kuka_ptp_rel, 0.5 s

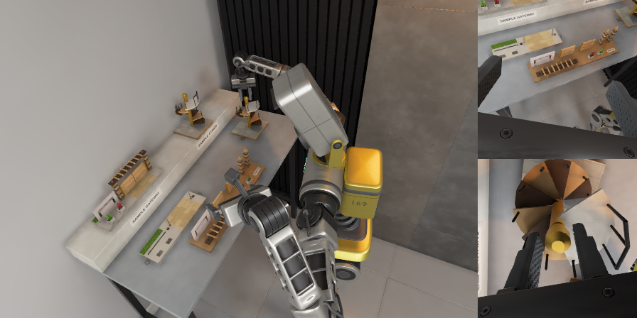R joints 96 63 -80 56 -96 104 68, 476 -536 201, 0 0 -100, -97 -24 0, 33. L joints 55 101 13 109 -40 92 -5, 249 312 509, 59 -56 -58, -72 -70 -6, 110. Torso joints 423. Base. Camera 15 789 1153, 28 -66 -70, -96 -27 -12

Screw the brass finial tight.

R: PTP_REL {A1 1.30, A2 0.05, A3 -2.54, A4 0.07, A5 1.15, A6 -0.72, A7 -56.29}
L: PTP_REL {A1 0.47, A2 -0.42, A3 -0.25, A4 0.20, A5 -0.28, A6 0.20, A7 0.26}
SET_torso({t1 1.0})
